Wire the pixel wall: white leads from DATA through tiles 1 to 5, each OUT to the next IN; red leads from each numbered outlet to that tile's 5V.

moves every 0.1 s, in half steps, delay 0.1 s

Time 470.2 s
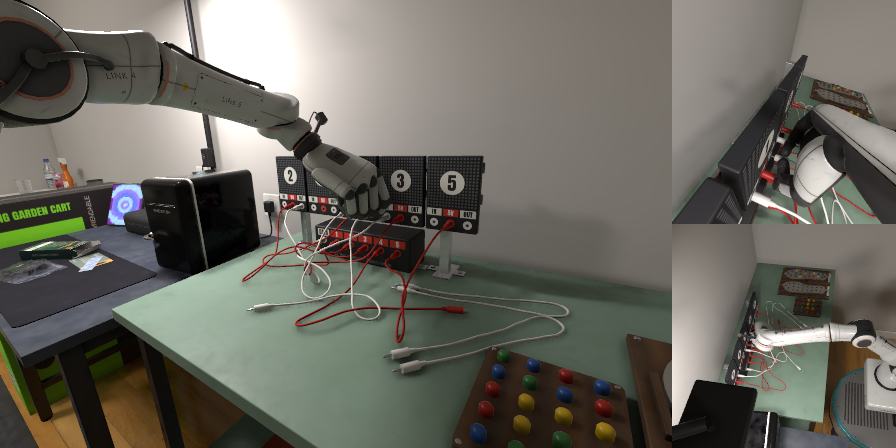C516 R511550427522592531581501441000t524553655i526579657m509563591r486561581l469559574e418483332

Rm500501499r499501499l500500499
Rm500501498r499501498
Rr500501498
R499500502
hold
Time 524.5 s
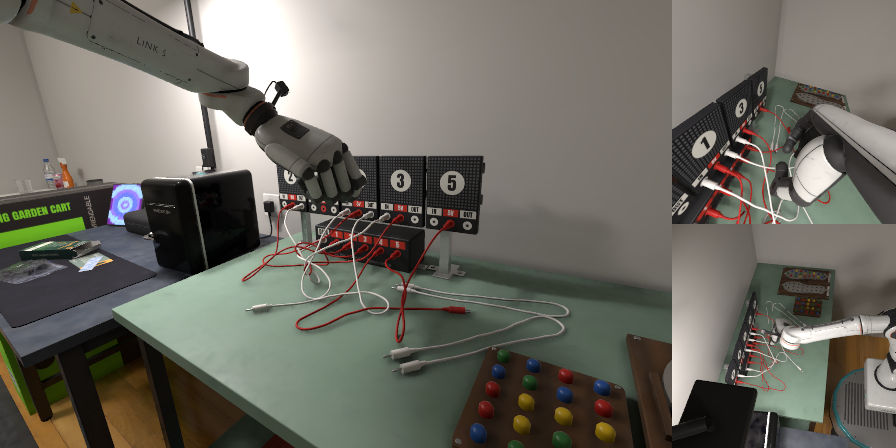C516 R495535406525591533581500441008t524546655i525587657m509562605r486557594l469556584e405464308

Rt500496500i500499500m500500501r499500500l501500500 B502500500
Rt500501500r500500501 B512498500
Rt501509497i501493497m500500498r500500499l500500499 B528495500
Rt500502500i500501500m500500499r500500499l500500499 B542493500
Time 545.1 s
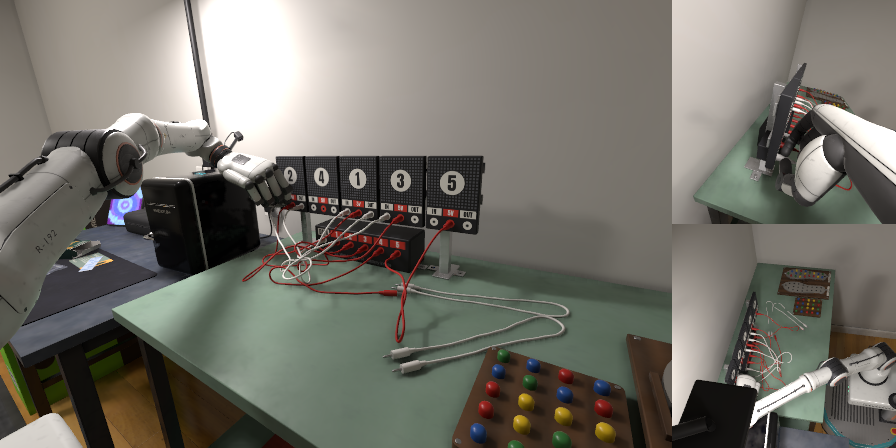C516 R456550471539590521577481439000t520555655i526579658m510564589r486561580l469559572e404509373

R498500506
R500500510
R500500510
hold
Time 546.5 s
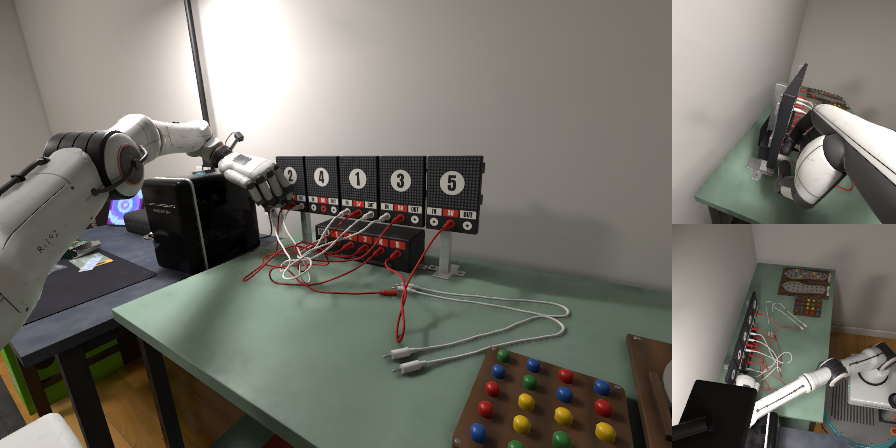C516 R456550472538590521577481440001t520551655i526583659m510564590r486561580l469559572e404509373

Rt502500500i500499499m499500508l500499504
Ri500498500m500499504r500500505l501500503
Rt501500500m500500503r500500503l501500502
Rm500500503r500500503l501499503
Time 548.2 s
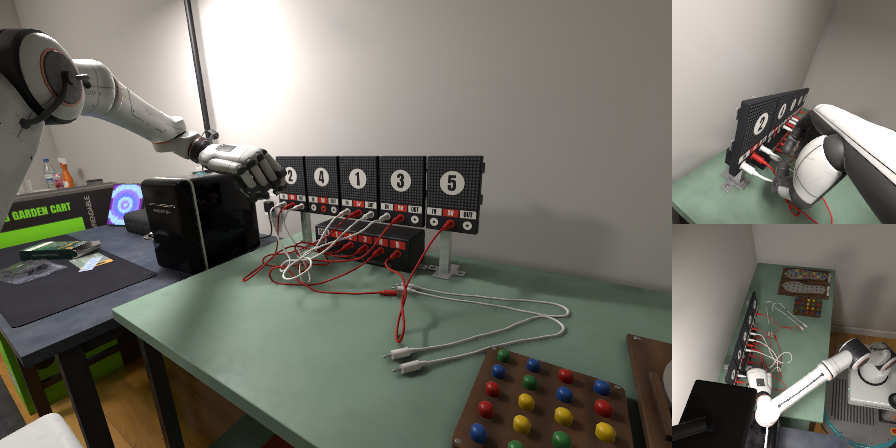C516 R454541455545588518586463465004t524549655i525585657m509562605r486557594l469555585e402480351

R534506446481454489500
R540508440486452492500
R546510432488450496500
R547512428490452500500
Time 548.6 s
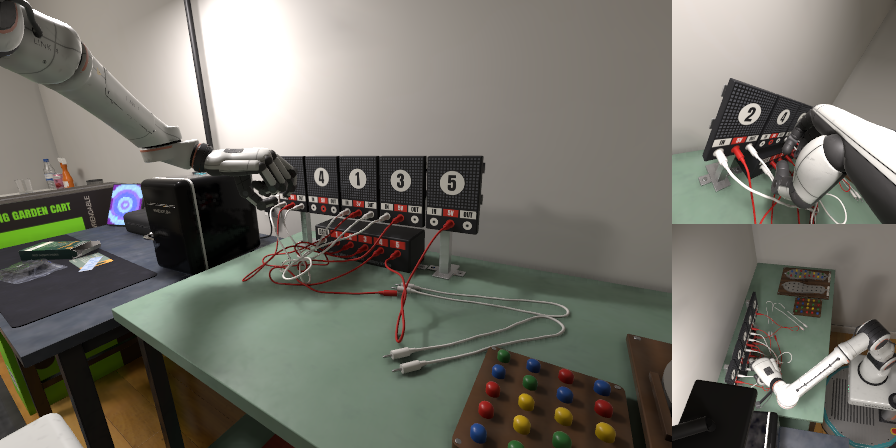C516 R461541446546586520588453498004t524549655i525585657m509562605r486557594l469555585e406466330

R547514428495456504500
R547514428498460506500
R547514428499466509500
R548514429500470510500
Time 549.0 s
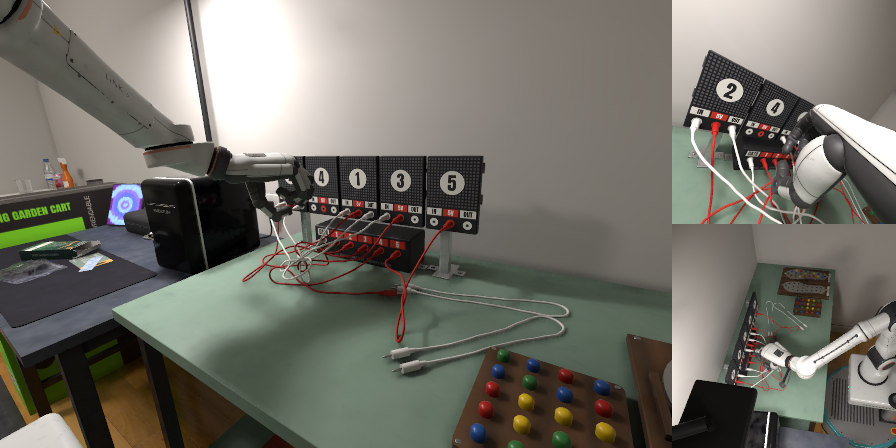C516 R473545429535589531582455535004t524549655i525585657m509562605r486557594l469555585e409458303

R550516430503472512500
R550518430502474514500
R549518432501478516500
R550520430501480516500
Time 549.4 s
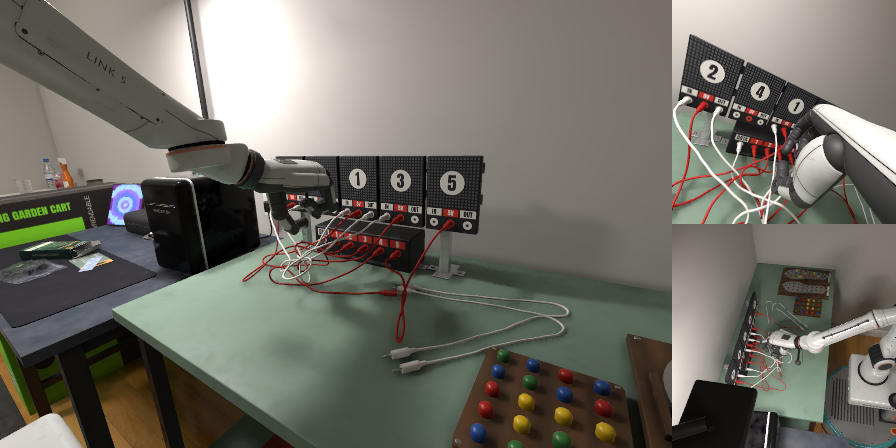C516 R482549414518591538577463552004t524549655i525585657m509562605r486557594l469555585e405457288

R551520433500480517500
R551522436500478517500
R551526436499478519500
R550526437499476522500
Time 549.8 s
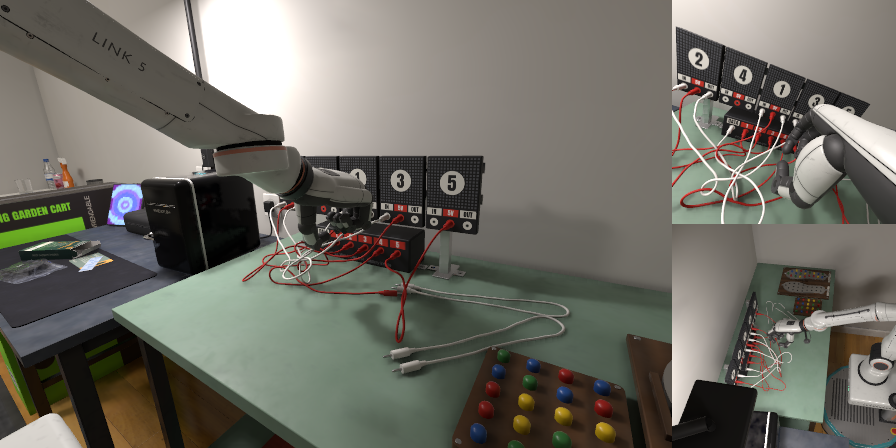C516 R491552401502592540572471563004t524549655i525585657m509562605r486557594l469555585e403457288

R551528436498474523500
R551530436499470526500
R550530437500466524500
R553534437500462524500
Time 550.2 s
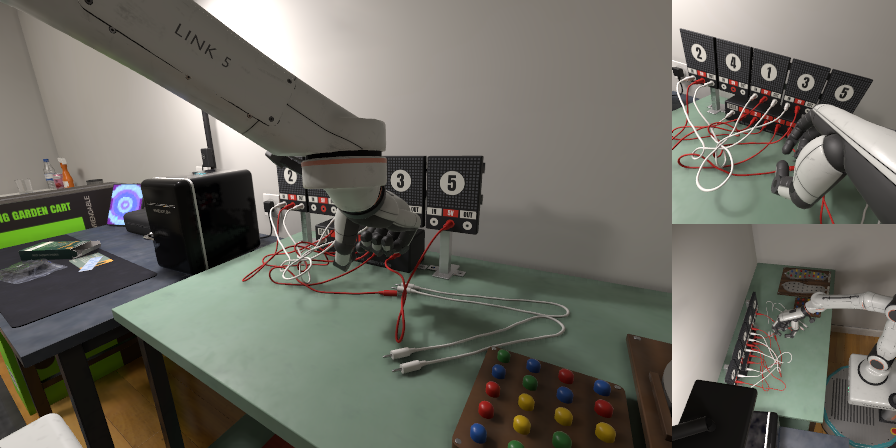C516 R501557387480590538563482575004t524549655i525585657m509562605r486557594l469555585e417458297

R551534438499456522500
R548534441497452518500
R544534445498450513500
R543536447496444509500
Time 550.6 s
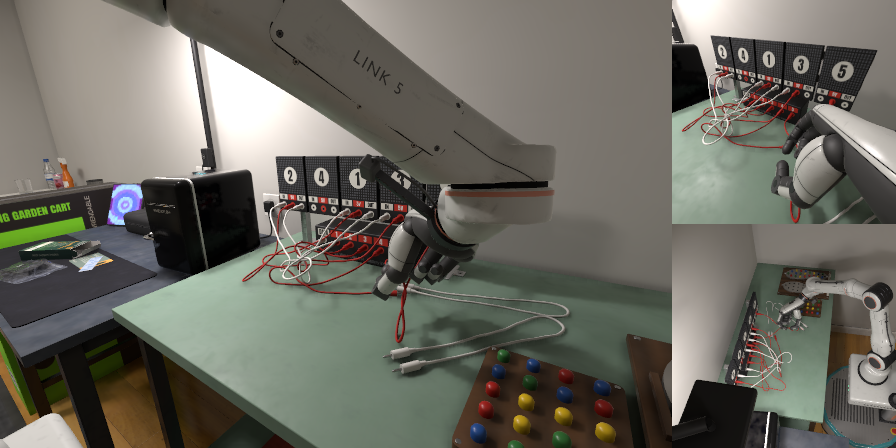C516 R513564370453584526536492593004t524549655i525585657m509562605r486557594l469555585e444466301

R538536451495442504500
R531534456493444500500
R527532463491448499500
R519526474493462500500
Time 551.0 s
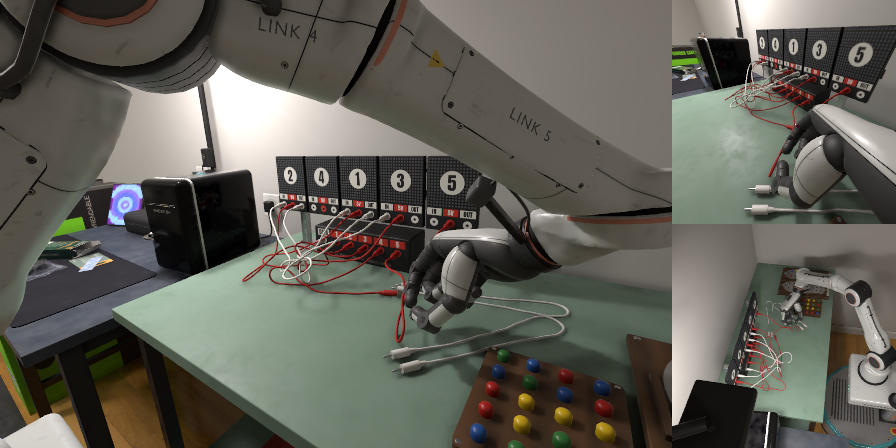C516 R521571357444583502496496600004t524549655i525585657m509562605r486557594l469555585e467481305

R510518485494474498500
R502508497
R498502503498496499500
R496502502
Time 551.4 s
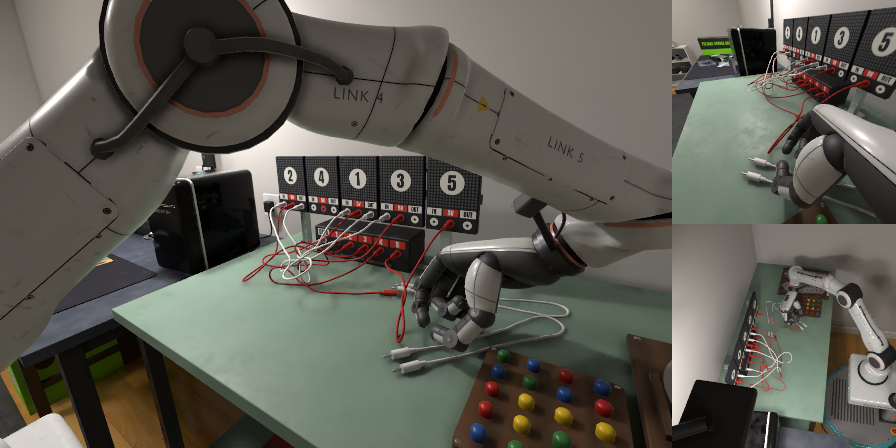C516 R525574352446583488477499597004t524549655i525585657m509562605r486557594l469555585e474490308

hold
hold
hold
R494502501
hold
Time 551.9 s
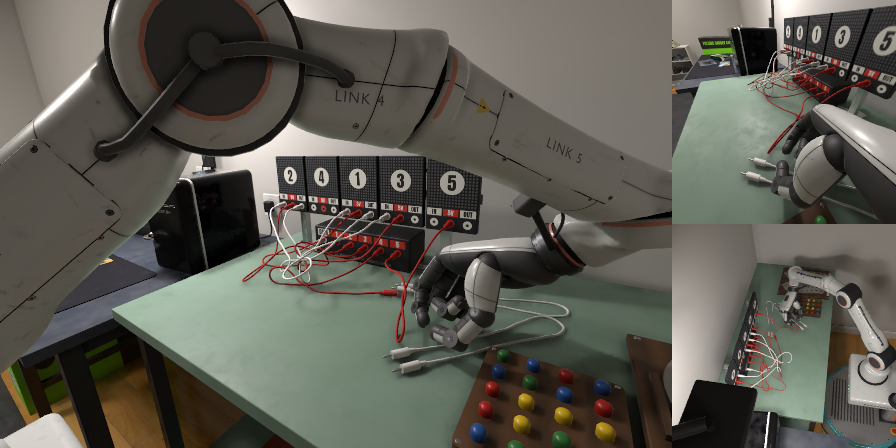C516 R525574352446583487476500597004t524549655i525585657m509562605r486557594l469555585e474490308

hold
R494500498
R485500494500498500500
R475502490
R462506485500496500500
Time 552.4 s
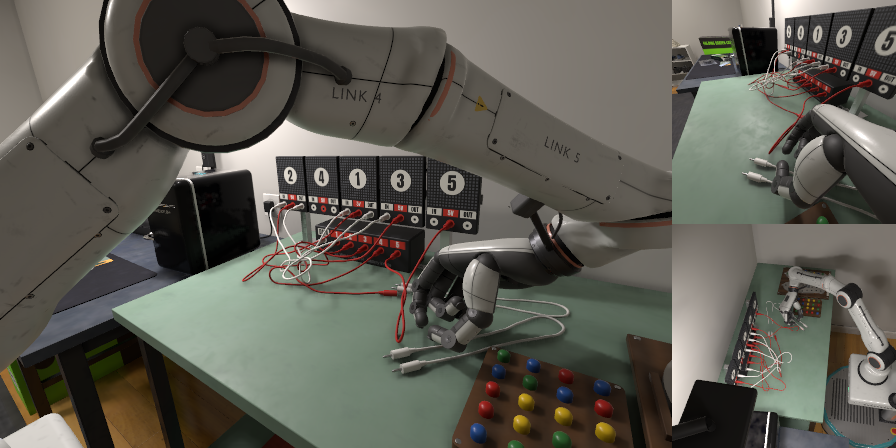C516 R524574351446583486475500597004t524549655i525585657m509562605r486557594l469555585e474489308

R457508481500496500500
R462512485
R475516490500498500500
R483520493
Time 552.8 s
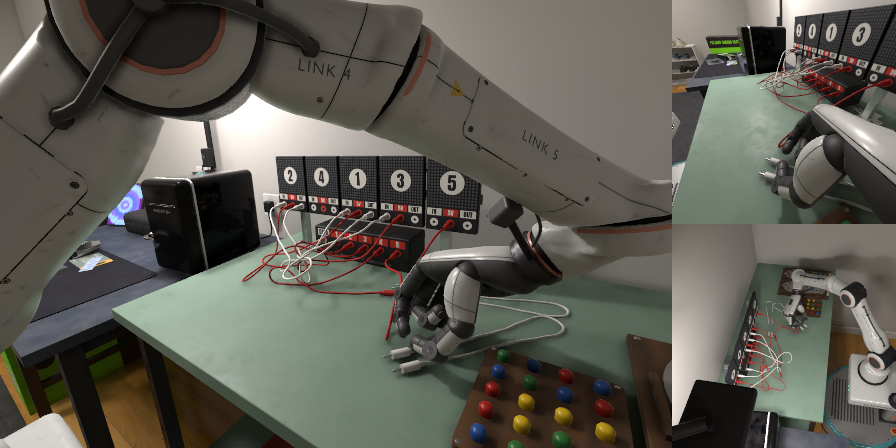C516 R516576348446583485473500596004t524549655i525585657m509562605r486557594l469555585e469484307

R490522497
R493518500
R494518498
R494518498t497497502
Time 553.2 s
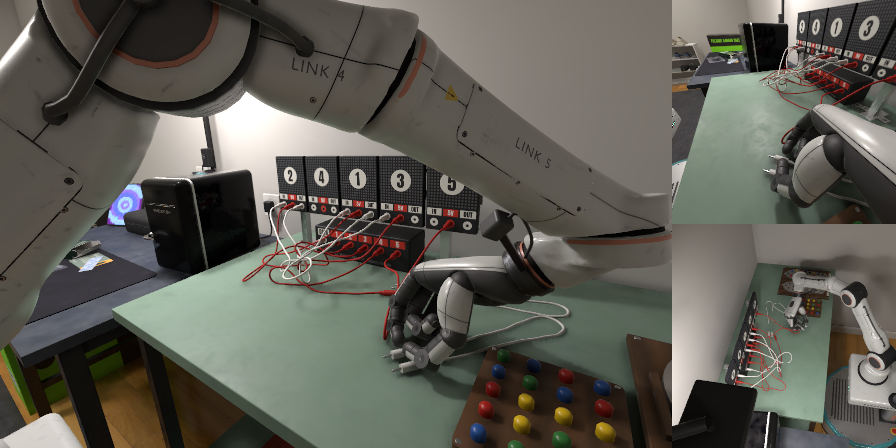C516 R515579347446583485473500596001t526551653i525585657m509562605r486557594l469555585e469484307

Rt496496503
R491514499502500501500t495495504
Rt494494505
Rt494493505
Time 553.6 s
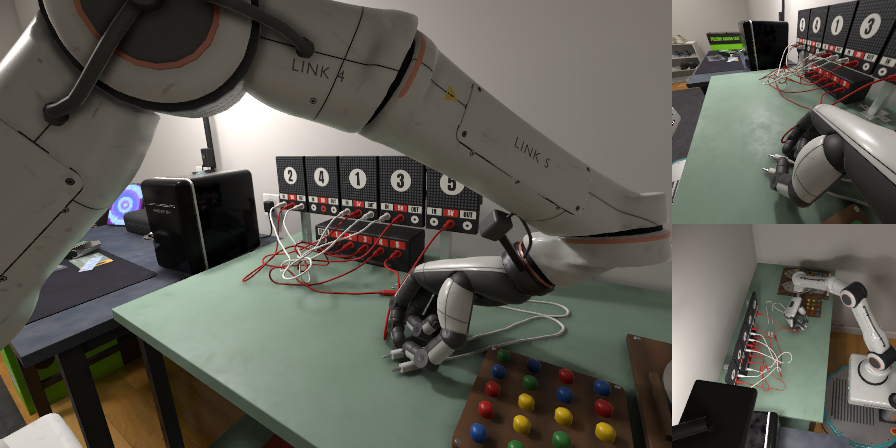C516 R515579347447583484473501596000t527552652i525585657m509562605r486557594l469555585e469484307

R492510497t494492505
R492506497t493492505
Rt493492505
R494508498t494493504
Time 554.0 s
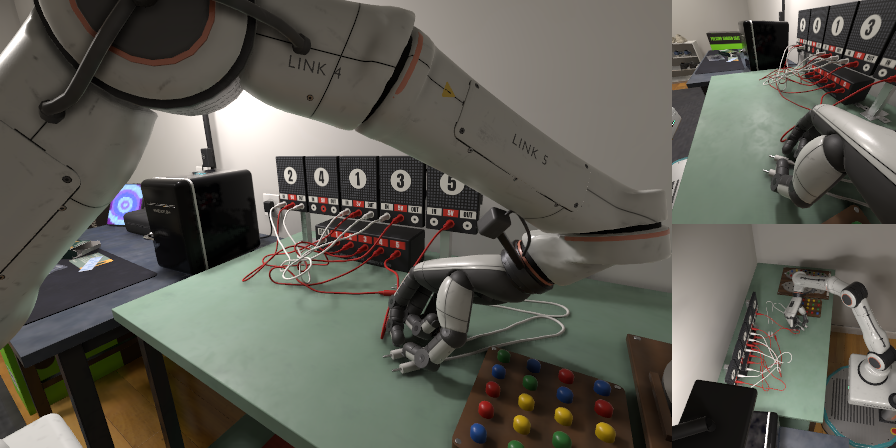C516 R515578347447583484473501596003t525550654i525585657m509562605r486557594l469555585e468483307

hold
hold
Rt497501501i500496499
Rt499505500i501494500
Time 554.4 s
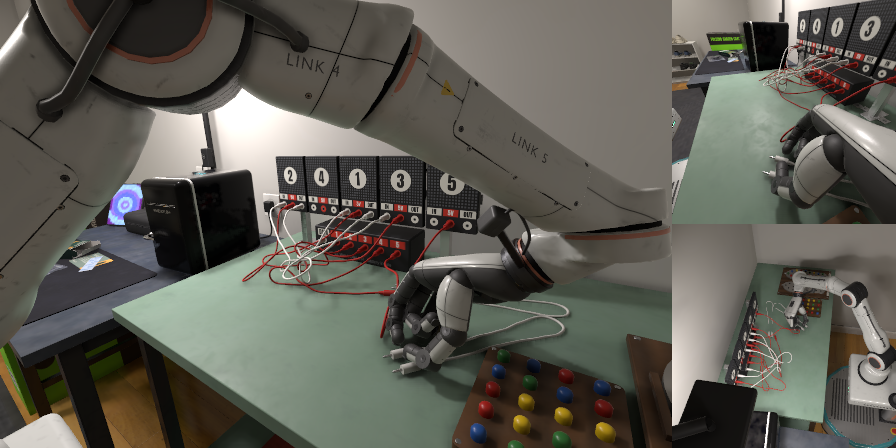C516 R515578347447583484473501596005t524548656i525585657m509562605r486557594l469555585e468483307

Rt500506499
Ri501495500
Rt499502500i501494499
Rt499500500i500496498m500500499r500500499l501500499
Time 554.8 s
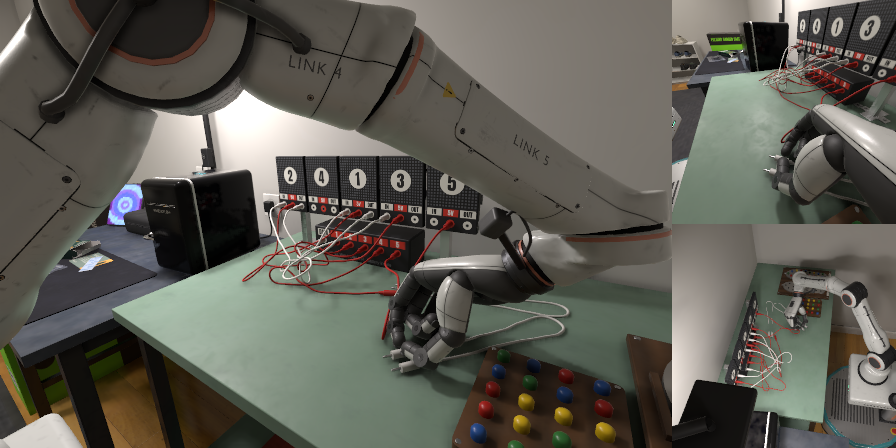C516 R515578347447583484473501596000t526554654i526581657m509562605r486557594l469555585e469483307

Rt499504498i501493496m500500496r500500496l501501497
Rt500507497i502490495m500499495l501501496
Ri502490495m500500495r500500496l501501496
Rm500500495r500500496l501501496
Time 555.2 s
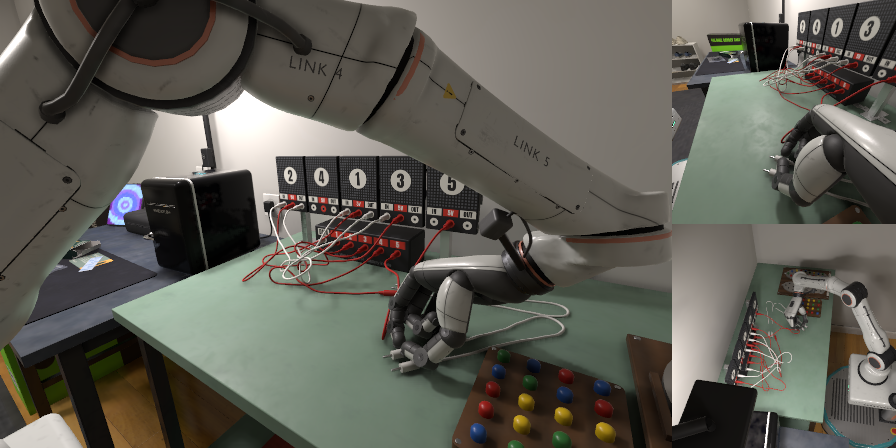C516 R515578347447583485473500596000t526553654i526580658m509562602r486557591l470556582e469483307

Rm500500496r500500496
Rm500500496r500501496l500501497
Rm500500496r500501496l500501497
hold
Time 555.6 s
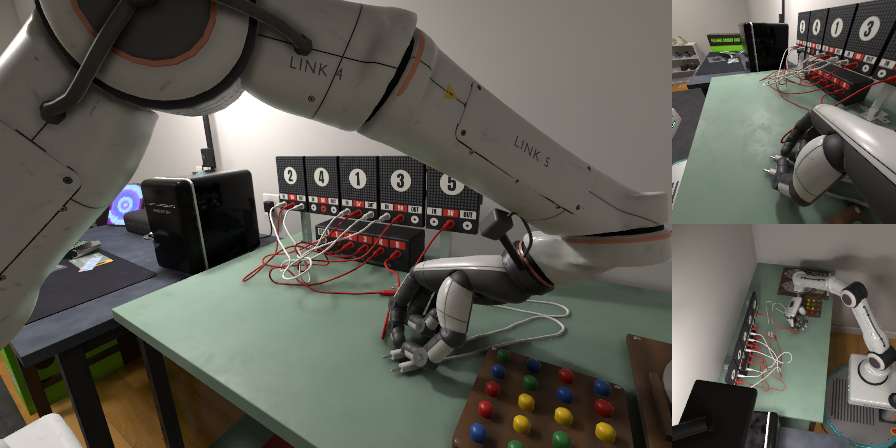C516 R515578347447583485473500596000t526553654i526580658m509562596r486557586l470557578e469483307

R491506499500502500500m500500496r499501496l500501497
R487502498500506500500
R480500498502512501500m500501497r499501497l500501497
R474496499502516501500
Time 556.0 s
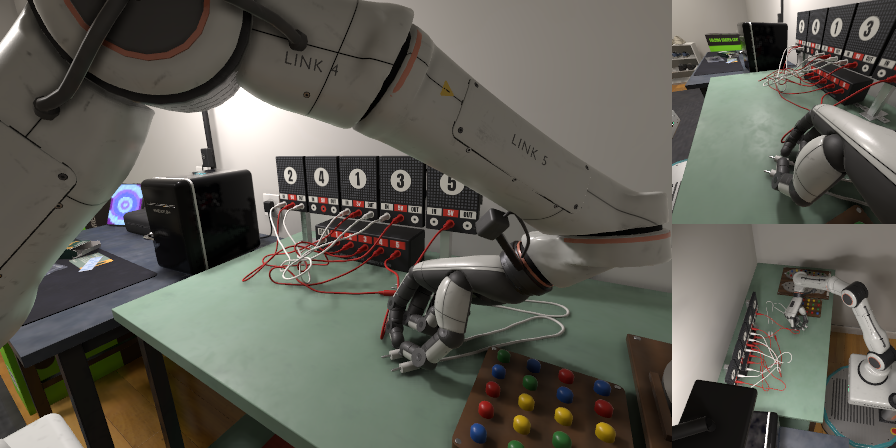C516 R514578347446583486475500597000t526553654i526579658m509562592r486558582l469559574e468482306

R466498503501518498500t500506497i501493496m500502498r500502499
R459502505500520497500t500504499i500497499m500501500r500502500l500500501
R458502504500522497500t500504499i500496499
R458502504501522498500
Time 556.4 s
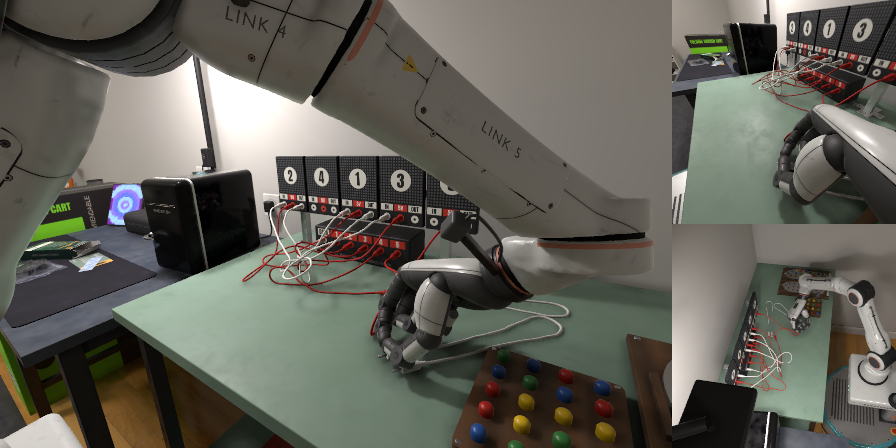C516 R507578348445583493488500599000t525557653i527574655m509564589r486560580l469559572e460476303

R460502504501520498500t500506498i501494498l501500500
R468506504501516498500i501494497r500501499
R480506503m500501499l501500499
R492504501t501507497i501493497
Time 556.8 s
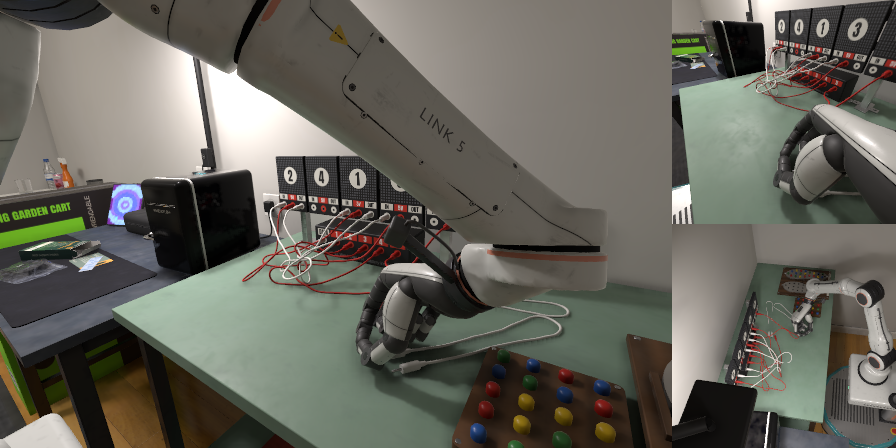C516 R499579349446584501502500600000t525557654i527574656m509563590r486560580l469559573e451469301

hold
R497500500t501506497i501494497
R497492500t500502498i500499498m500498504r500499502l501499502
R500484500500498497500t500496500i499507500m500495508r500499506l501497508
